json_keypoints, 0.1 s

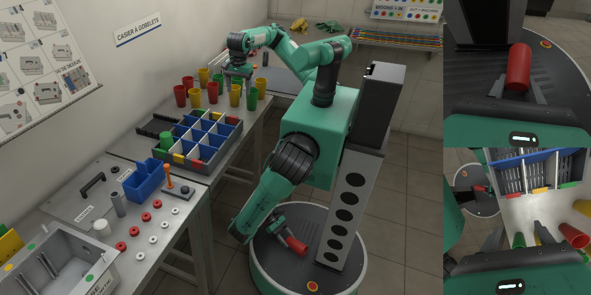R 412 -65 1007, -1 0 -100, 100 5 -1, 74. L 77 44 291, -83 29 -48, 33 95 0, 49. Base. Camera -105 993 1618, 40 -68 -61, -88 -48 -4
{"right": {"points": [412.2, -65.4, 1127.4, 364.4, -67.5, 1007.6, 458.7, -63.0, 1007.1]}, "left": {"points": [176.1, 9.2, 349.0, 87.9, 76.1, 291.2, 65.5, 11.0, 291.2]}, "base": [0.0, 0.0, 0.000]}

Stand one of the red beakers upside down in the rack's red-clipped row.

{"right": {"points": [412.1, -65.4, 1127.3, 364.4, -67.5, 1007.6, 458.7, -63.1, 1007.1]}, "left": {"points": [176.4, 11.0, 365.4, 86.8, 72.9, 307.0, 67.6, 17.3, 307.0]}, "base": [0.0, -0.1, 0.000]}
